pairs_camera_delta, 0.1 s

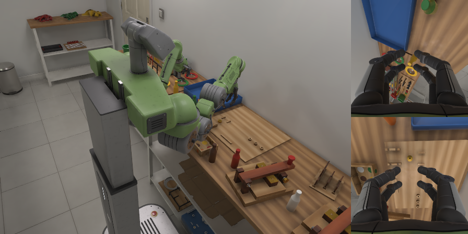R 297 -83 1465, -8 75 65, 85 -29 44, 35, tips 19 -26 147, 18 25 146, -18 25 146, -18 -26 146. L 50 -266 1603, 20 48 86, -68 70 -23, 18, tips 18 17 146, 18 -17 146, -18 -17 147, -18 17 147. Base. Camera 961, 4 -80 -59

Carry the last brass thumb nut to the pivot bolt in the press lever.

R: position x=+1 y=+0 z=+5 rotation rx=-0.2 ry=-0.1 rz=+0.0 grip=+1 thumb thumb_x=+0 thumb_y=+0 thumb_z=+0 index index_x=+0 index_y=+0 index_z=+0 middle middle_x=+0 middle_y=+0 middle_z=+0 ring ring_x=+0 ring_y=+0 ring_z=+0 | L: position x=+1 y=+0 z=+6 rotation rx=-0.1 ry=-0.1 rz=+0.0 grip=+1 thumb thumb_x=+0 thumb_y=+0 thumb_z=+0 index index_x=+0 index_y=+1 index_z=+0 middle middle_x=+0 middle_y=+0 middle_z=+0 ring ring_x=+0 ring_y=+0 ring_z=+0
